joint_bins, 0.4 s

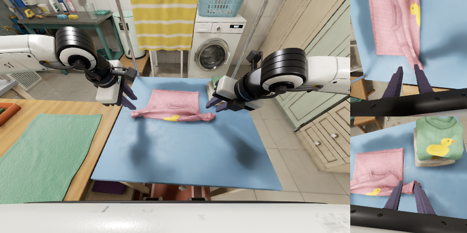R joints 101 54 -99 129 -109 69 95, 464 -154 881, 45 17 -87, -21 -93 -29, 33. L joints 106 49 -102 118 -99 73 -21, 486 175 883, 35 -8 -93, -93 1 -36, 33. Torso joints 266. Base. Head 0 52. Camera 145 0 1228, 61 0 -79, 0 -100 0

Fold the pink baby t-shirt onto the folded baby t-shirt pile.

132 127 127 114 151 116 52 66 126 121 133 112 147 129 124 65 128 128 128 128 128 128
